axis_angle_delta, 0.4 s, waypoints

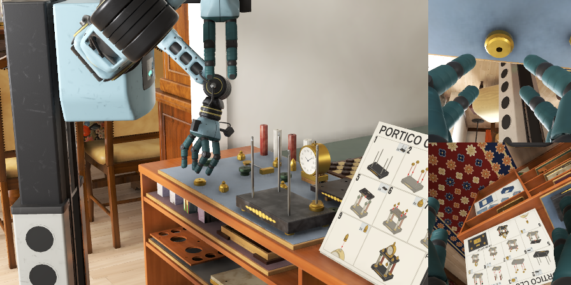R 268 -231 424, 0 0 -100, 0 100 0, 112, tips 19 -66 131, 19 66 131, -19 66 131, -19 -66 131. L 193 380 64, -27 -22 -94, 61 -79 1, 45, tips 18 31 131, 19 -31 131, -19 -31 131, -19 30 131. Base. Camera 276 -1463 603, -2 97 -25, 100 1 -2

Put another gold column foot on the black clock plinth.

right position: 0.0 0.0 0.0; rotation: 0.98 0.20 0.00 0.1; index: 0.0 0.0 0.0; middle: 0.0 0.0 0.0
left position: -0.6 -0.4 -2.9; rotation: 0.04 0.18 0.98 0.4; gripper: 4.5; thumb: 0.0 0.0 0.0; index: 0.0 0.0 0.0; middle: 0.0 0.1 0.0; ring: 0.0 0.0 0.0
base: 0.0 0.0 0.0
